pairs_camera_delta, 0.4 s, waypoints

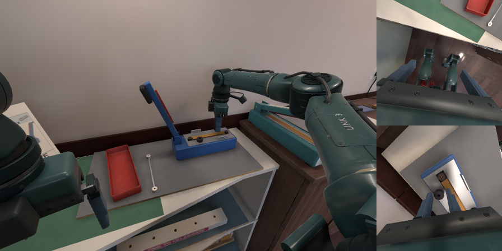R 125 4 697, 0 86 52, -2 52 -86, 33. L -183 158 223, 0 86 51, 87 -25 42, 110. Base. Camera 451, 0 -86 -51

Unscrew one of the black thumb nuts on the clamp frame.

R: position x=+0 y=-1 z=-1 rotation rx=-0.1 ry=+25.6 rz=+15.4 grip=-15 | L: position x=+0 y=+0 z=+0 | base forward=+0 left=+0 turn_left=+0.0
